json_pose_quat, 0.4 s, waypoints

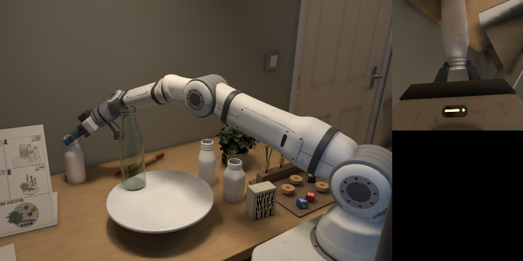R 867 401 170, 43 70 -57, -85 53 0, 42. Base. Camera -210 559 591, 79 -49 -37, -53 -85 0
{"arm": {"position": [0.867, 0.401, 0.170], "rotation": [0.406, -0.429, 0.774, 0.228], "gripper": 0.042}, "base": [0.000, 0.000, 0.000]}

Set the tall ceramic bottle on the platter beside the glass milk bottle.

{"arm": {"position": [0.806, 0.344, 0.268], "rotation": [0.407, -0.429, 0.773, 0.228], "gripper": 0.034}}
